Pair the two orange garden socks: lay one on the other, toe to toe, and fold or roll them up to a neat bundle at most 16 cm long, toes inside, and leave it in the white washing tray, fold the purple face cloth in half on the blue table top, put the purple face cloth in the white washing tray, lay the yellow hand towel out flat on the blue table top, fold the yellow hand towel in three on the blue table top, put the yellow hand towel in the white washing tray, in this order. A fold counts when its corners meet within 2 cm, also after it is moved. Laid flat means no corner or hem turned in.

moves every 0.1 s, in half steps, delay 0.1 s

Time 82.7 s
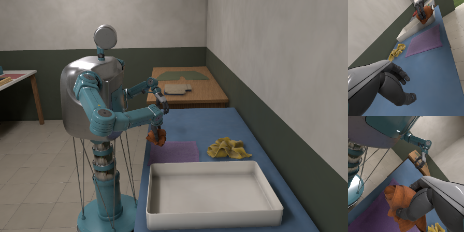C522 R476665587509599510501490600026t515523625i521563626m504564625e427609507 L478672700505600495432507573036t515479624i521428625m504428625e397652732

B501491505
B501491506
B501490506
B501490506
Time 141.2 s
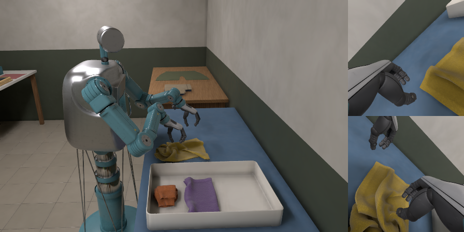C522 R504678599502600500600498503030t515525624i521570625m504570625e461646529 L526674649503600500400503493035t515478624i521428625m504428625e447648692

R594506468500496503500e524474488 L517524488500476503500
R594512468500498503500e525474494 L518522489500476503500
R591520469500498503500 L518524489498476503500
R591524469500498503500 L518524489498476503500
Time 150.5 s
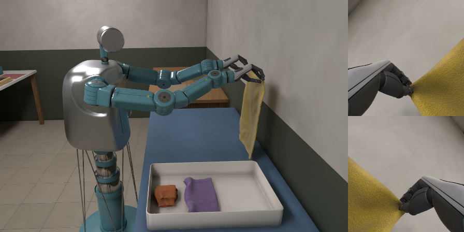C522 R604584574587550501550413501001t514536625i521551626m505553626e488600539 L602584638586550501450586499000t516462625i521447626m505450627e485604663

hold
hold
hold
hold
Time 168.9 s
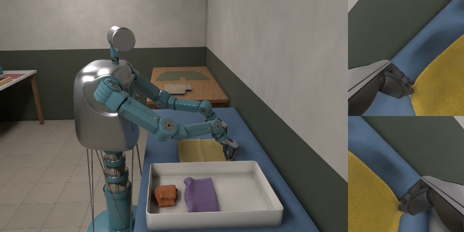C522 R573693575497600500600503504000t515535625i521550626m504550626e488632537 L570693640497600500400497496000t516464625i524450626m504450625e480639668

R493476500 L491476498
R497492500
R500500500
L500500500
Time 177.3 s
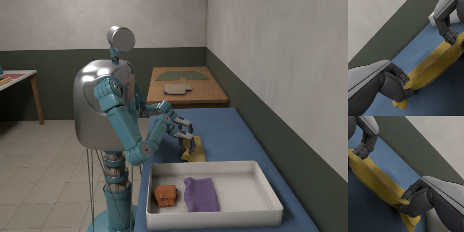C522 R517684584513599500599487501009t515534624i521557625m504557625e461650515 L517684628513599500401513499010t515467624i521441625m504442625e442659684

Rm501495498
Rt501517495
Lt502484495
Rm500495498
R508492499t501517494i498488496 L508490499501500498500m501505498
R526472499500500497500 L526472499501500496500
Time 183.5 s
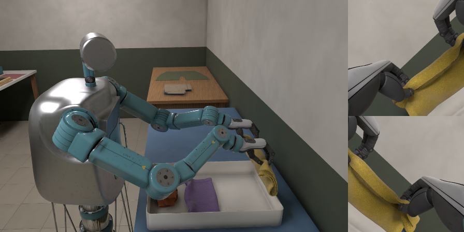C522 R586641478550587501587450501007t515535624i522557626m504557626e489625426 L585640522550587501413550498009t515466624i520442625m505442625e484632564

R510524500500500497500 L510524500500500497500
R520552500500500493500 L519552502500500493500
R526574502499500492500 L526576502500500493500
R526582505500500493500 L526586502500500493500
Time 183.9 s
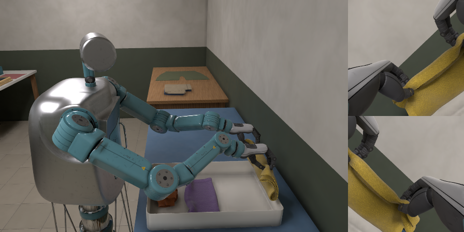C522 R589648478552585501585448501007t515535624i522557626m504557626e488627428 L588648522552585501415552498009t515466624i520442625m505442625e483633563

R513588502 L513588502
R494586501500500500500 L496586499500500500500
R473578500499500504500e480528500 L473578500499500504500
R453568499500500507500e473532482 L451570498500500507500
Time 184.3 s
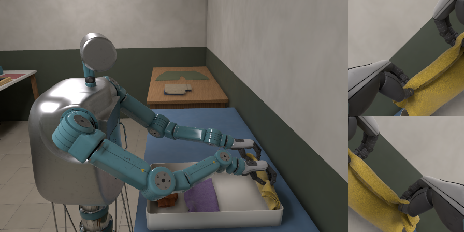C522 R590666479553585501585447501007t515535624i522557626m504557626e485633434 L589666522553585501416553499009t515466624i520442625m505442625e480637559

R440560497 L440560500501500506500
R434552498499500504500 L434552498501500506500e456540525
R432546497500500507500 L433546499501500506500
R434540501 L433540499498500506500
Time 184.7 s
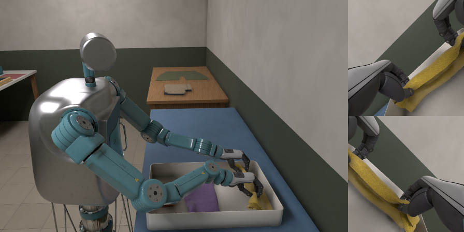C522 R577679478550587501587450501007t515535624i522557626m504557626e478641429 L576679522550587501413550499009t515466624i520442625m505442625e472646562

R438534499501500506500 L438534499498500506500
R444528498 L444528501t501485495
R451522498499500504500e476514479 L451522498502500504500
R458516499 L458516499
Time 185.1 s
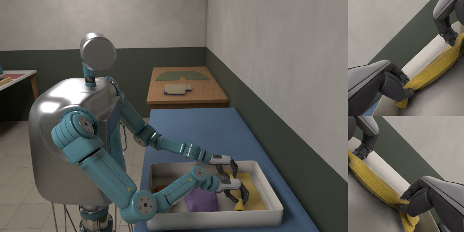C522 R564686478547588501588453501007t515535625i522556626m504557626e470647424 L563686522547588500412547498009t515466624i520442625m505442625e462652566

R476508499 L476508499500500503500
hold
R500500500 L500500500
hold
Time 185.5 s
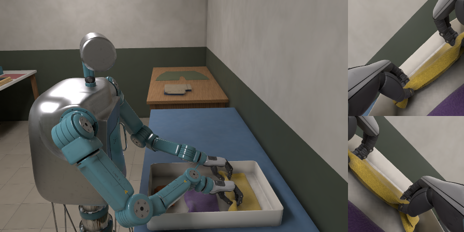C522 R559687478546589501589454501007t515535625i522556626m504557625e467649422 L559687522545589501411545499009t515466624i520442625m505442625e458654567

hold
L500500500
R502500501
R502498501
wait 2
R500500500
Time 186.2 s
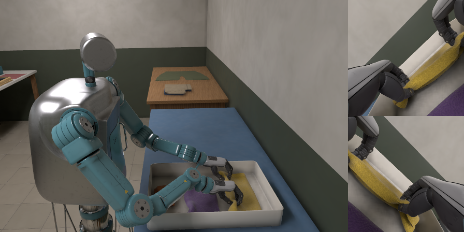C522 R560687478546589501589454501007t515535625i522556626m504557625e468649422 L559687522545589501411545499009t515466624i520442625m505442625e458654567

hold
Rt501514495i499491496m500497498 Lt501488496i500507497m500502498
R496500499t500498499i500505500m500509500 L496500499t500502500i501494500m499491501
R493500500t500481500i500521500m500518500 L493500500t500519501i501479501m500484501
R493500500t500475500i499525500m500521500 L492500501t500524500i500476500m500480500
R493500500t500478500i499522499m500518500 L494500501t500522499i500481499m500482499
R493502500t500490500i500510499m500511500 L494500501t500510499i500492499
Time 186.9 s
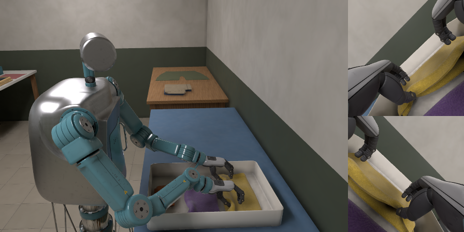C522 R559687478546589501589454502039t515519625i521574626m504573625e467649421 L557687522545589501411545499041t515481625i521424626m504427626e457655568

R493502500 L493500500t500503500i500498500m500495500
R494500501 L493500500
R489498502 L487498500
R477496500 L477496500e488504513
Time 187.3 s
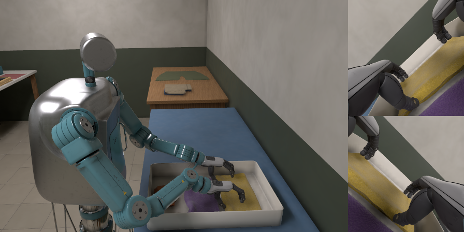C522 R557687478546589501589454501060t515509625i521584625m504584625e466649421 L556687522545589501411545499060t515491624i521415625m504416625e456655568

R470490500 L472490501
R468482499 L470484500
R477464498 L477466498
R488436499e512486481 L488436499
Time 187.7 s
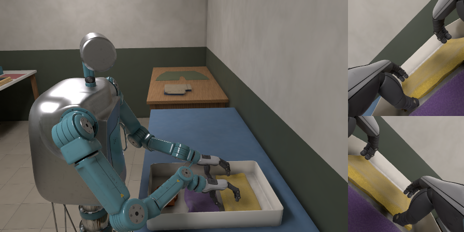C522 R551685478546589501589454501060t515509625i521584625m504584625e463651418 L551685522545589501411545498060t515491624i521416625m504416625e453656571

R490416493500498503500 L490416507499502502500
R483412482500494507500 L483412520499506504500
R470426463499488512500 L470426537500510510500e509478557
R458446443499482514500 L453446555501518516500
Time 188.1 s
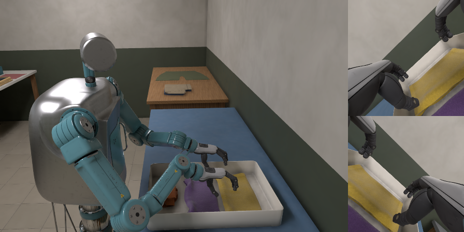C522 R548669476544590502590456503060t515509625i521584625m504584625e466647413 L547669524544590500410544500060t515491624i521416625m504416625e454655575

R447462430498478516500 L444462568501522518500
R444468425497476518500 L441470571503524520500
R449474431497478518500e474438408 L448472566504522518500
R459480444498482516500 L456478555502518514500
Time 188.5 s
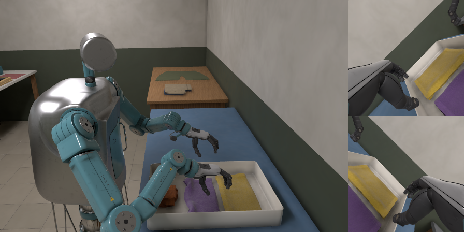C522 R537659463533594506592466518060t515509625i521584625m504584625e461638394 L536660536533594495407533514060t515491624i521416625m504416625e452648594

R475486464497488510500 L471486536502512511500
R489494484 L488494516
R498500496
hold
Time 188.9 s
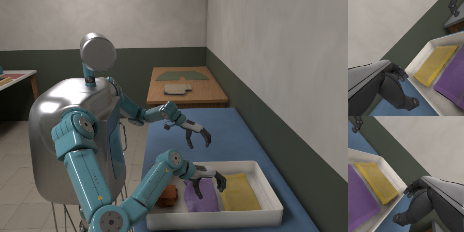C522 R531656455525596507593474527060t515509625i521584625m504584625e458629383 L529656544525597494406526524060t515491624i521416625m504416625e449641605

hold
hold
hold
hold
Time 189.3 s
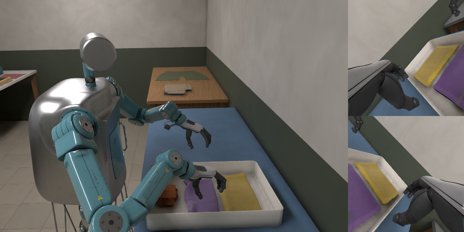C522 R531656455525597507593474527060t515509625i521584625m504584625e458629383 L529656544525597494406526523060t515491624i521416625m504416625e449642605

hold
hold
hold
hold
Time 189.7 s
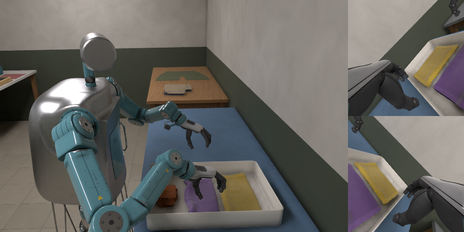C522 R531656455525597507593474527060t515509625i521584625m504584625e458629383 L529656544525597494406526523060t515491624i521416625m504416625e449642605

done
